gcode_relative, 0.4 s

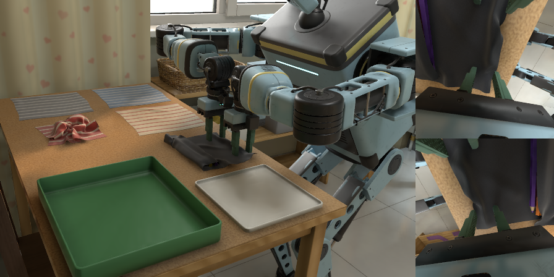R 370 -114 13, 0 2 -100, 100 -1 0, 37. L 358 6 13, 0 1 -100, -100 1 0, 37. Base. Camera 1028 847 506, -50 -77 -40, -85 53 5

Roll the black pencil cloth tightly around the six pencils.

T1 G91 G1 X-0.1 Y0.0 Z1.0 A0.0 B0.0 C0.0 S31.9
T2 G91 G1 X0.3 Y-0.1 Z-1.1 A0.0 B0.3 C0.1 S32.4
